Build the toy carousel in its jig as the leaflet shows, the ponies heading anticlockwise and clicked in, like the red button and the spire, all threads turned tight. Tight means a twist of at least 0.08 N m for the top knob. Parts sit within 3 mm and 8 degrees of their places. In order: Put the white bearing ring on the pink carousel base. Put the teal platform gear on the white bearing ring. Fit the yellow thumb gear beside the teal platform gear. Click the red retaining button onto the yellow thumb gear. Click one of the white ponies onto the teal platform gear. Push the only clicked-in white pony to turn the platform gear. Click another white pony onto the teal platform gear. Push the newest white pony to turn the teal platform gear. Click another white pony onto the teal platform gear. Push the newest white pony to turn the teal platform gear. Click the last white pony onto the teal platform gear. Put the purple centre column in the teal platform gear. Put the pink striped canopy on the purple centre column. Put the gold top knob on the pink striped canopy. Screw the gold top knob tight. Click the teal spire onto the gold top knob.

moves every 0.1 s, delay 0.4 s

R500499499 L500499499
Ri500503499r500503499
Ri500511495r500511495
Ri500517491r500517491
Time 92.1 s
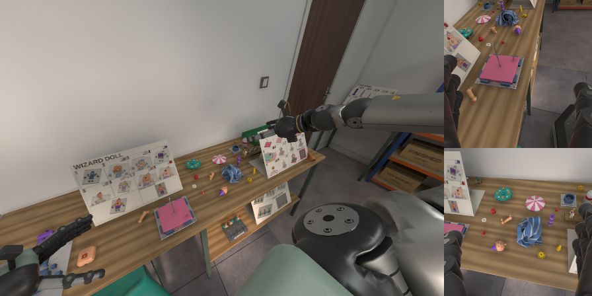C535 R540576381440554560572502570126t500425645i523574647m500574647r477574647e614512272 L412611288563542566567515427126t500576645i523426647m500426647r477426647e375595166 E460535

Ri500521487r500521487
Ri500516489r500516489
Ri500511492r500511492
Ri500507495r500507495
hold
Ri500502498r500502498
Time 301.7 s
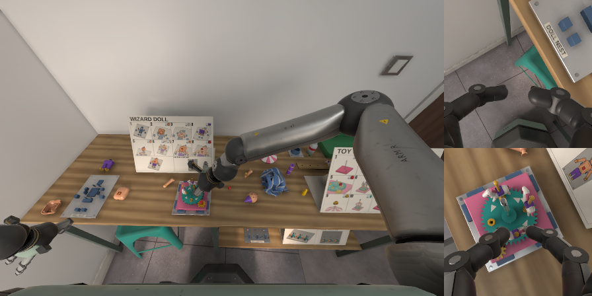C546 R474639326453585525537493593018t500482645i523603629m500517647r477600631e575545314 L349652279463589526557500582020t500520629i523397629m500482630r477397629e364566190 E500546

hold
R501497499
R501488499
R502478501
R509474509500503500500
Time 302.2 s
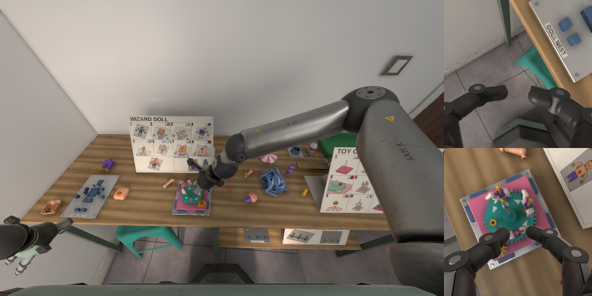C546 R474637326453585525537493593018t500482645i523603629m500517647r477600631e576544314 L349652279463589526557500582020t500520629i523397629m500482630r477397629e364566190 E500546

R519476518500506499500
R528485526499508498500
R534495532499510498500e519493493
R538500533499513498500e520496493
R541501530499514498500e519499493
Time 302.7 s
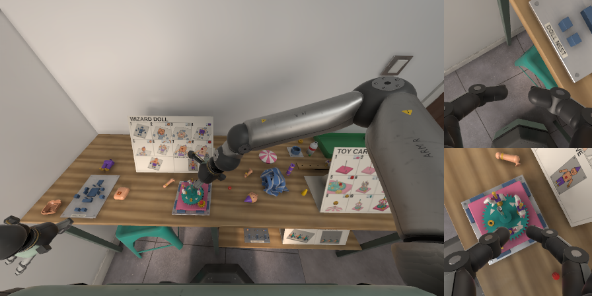C546 R478626330455585527541492591018t500482645i523603629m500517647r477600631e580537312 L349652279463589526557500582020t500520629i523397629m500482630r477397629e364566190 E500546

R543502525499514498500e520499492
R544501522499514498500
R547501519499516498500
R548503516499516498500
R548504513498516498500
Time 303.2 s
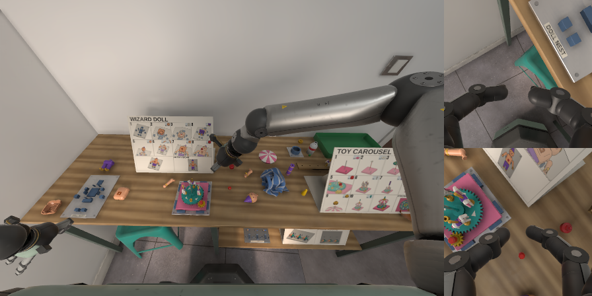C546 R498626347465587534561493579018t500482645i523603629m500517647r477600631e591535308 L349652279463589526557500582020t500520629i523397629m500482630r477397629e364566190 E500546

R548503512498516498500
R548503511498516498500
R549503511498516498500e516499489
R549503511498516498500e515499489
R548502512498516499500e514501490
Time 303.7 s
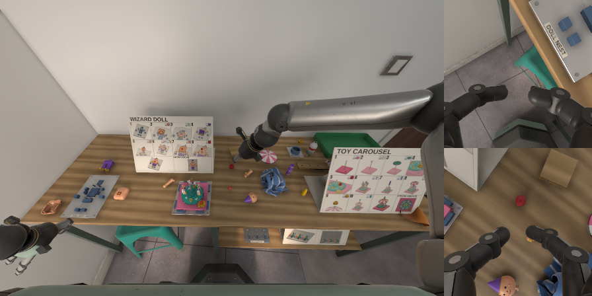C546 R524628357479589540581493558018t500482645i523603629m500517647r477600631e603536302 L349652279463589526557500582020t500520629i523397629m500482630r477397629e363566190 E500546

R549503512498516499500e512501491
R548503512498516499500e510501492
R549504511497516499500e509503493
R550503511497517499500e508504494
R549503512498516499500
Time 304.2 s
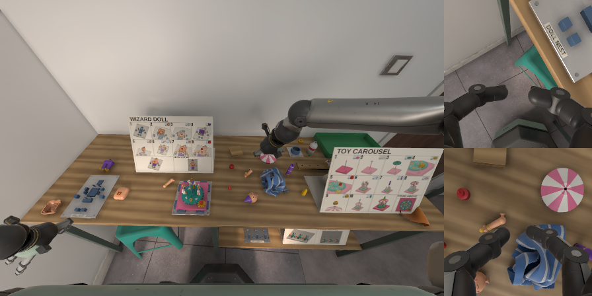C546 R551630364494591540595493531018t500482645i523603629m500517647r477600631e612536295 L349652279463589526557500582020t500520629i523397629m500482630r477397629e363566190 E500546

R548503512498516499500
R549503512498517500500
R549503511498516500500
R549503512497516500500
R549503512497516500500
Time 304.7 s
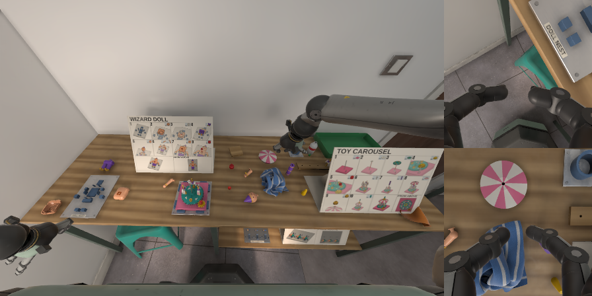C546 R578632371507593535600493500018t500482645i523603629m500517647r477600631e617538292 L349652279463589526557500582020t500520629i523397629m500482630r477397629e363566190 E500546

R549503510498516500500
R550503508498517500500
R550502503498517500500
R550501498498517501500
R547501490498516501500
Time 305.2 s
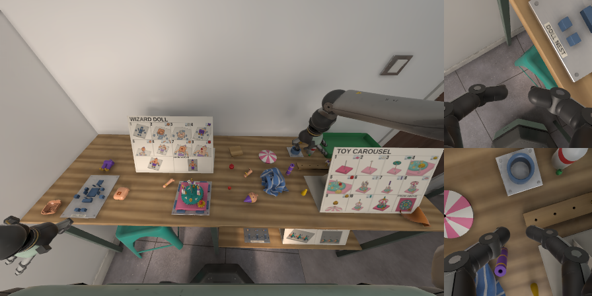C546 R605634378515595527595493470018t500482645i523603629m500517647r477600631e617541292 L349652279463589526557500582020t500520629i523397629m500482630r477397629e363566189 E500546

R545501482498515500500
R540503479499513500500
R531507481499510501500
R518512488499506501500e502503498
R506515495e497505504
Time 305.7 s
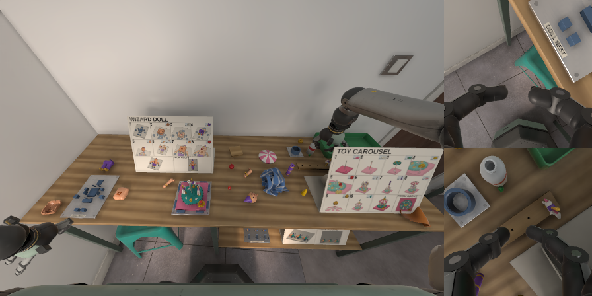C546 R632635375521596517581493442018t500482645i523603629m500517647r477600631e618544292 L349652279463589526557500582020t500520629i523397629m500482630r477397629e363566189 E500546

R500510500
hold
hold
R500499498
R501500499
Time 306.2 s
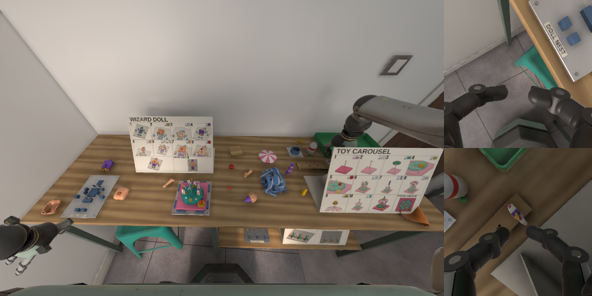C546 R641642370521597514576493435018t500482645i523603629m500517647r477600631e619547291 L349652279463589526557500582020t500520629i523397629m500482630r477397629e363566190 E500546

R504504502500500499500
R506508504
R506511503
R504512502
R502511500
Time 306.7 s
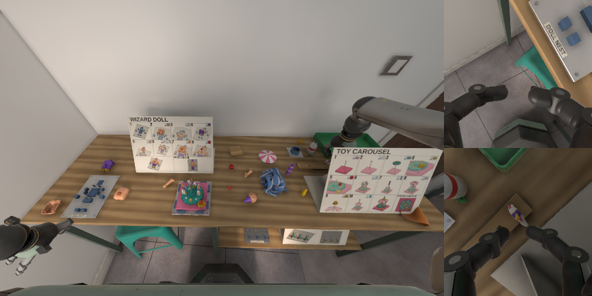C546 R641642371521597514576493435018t500482645i523603629m500517647r477600631e619548291 L349652279463589526557500582020t500520629i523397629m500482630r477397629e363566190 E500546

R501509499
R500505499
hold
hold
hold
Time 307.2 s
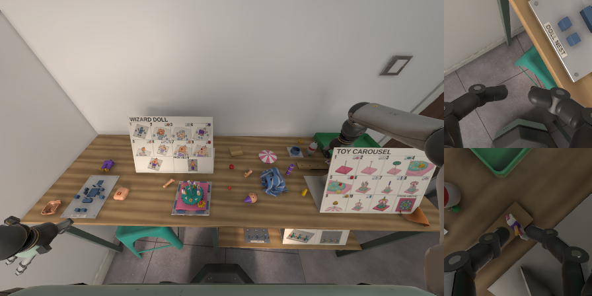C546 R643649372522597513575492435018t500482645i523603629m500517647r477600631e616552294 L349652279463589526557500582020t500520629i523397629m500482630r477397629e363566189 E500546

hold
hold
hold
R499499499
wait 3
Rt500503500m500496500r500502498
Rt500505500m500494500
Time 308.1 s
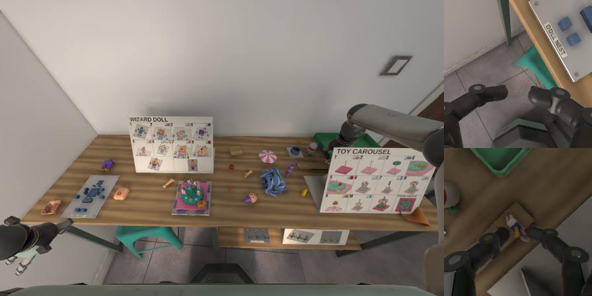C546 R643649372522597514576492435018t500482645i523603629m500517647r477600631e616552294 L349652279463589526557500582020t500520629i523397629m500482630r477397629e363566189 E500546

hold
Rt500505500m500494499r500503497
Rt500505500m500494500
Rt500505500m500495500
Rt500505500m500495500
Rt500502499m500496498
Rt500505498i500496503m500490495r500501499
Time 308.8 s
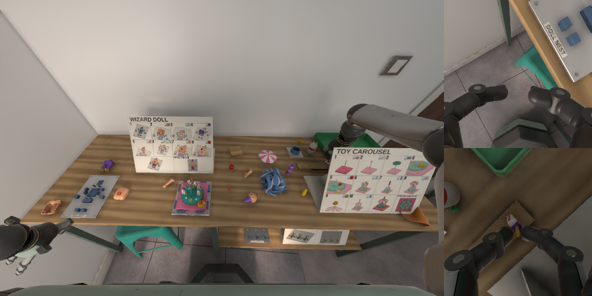C546 R643649372522597514576492435006t500487645i523603629m500510647r477599632e616552294 L349652279463589526557500582020t500520629i523397629m500482630r477397629e363566190 E500546

Rt500508495i500494505m500484491r500498502
Rt500510495i500494505m500484492r500495504
Rt500510495i500494505r500494504
Ri500494505r500494504
Rt500507498i500493505m500489496r500494504
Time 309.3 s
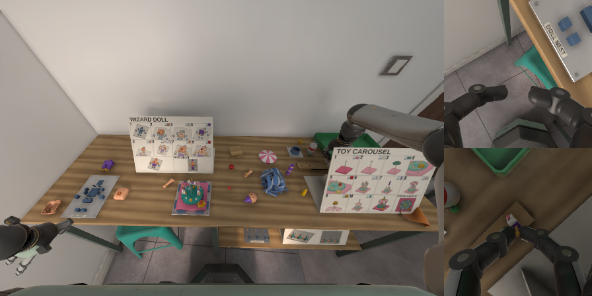C546 R643649372522597514576492435000t500489645i523600631m500507647r477598633e616552294 L349652279463589526557500582020t500520629i523397629m500482630r477397629e363566190 E500546

Rt500504499i500493504m500493498r500493504
R500497499i500495503r500495503
R500492499i500496503
R500487499i500495503r500498501
R500483498i500498501
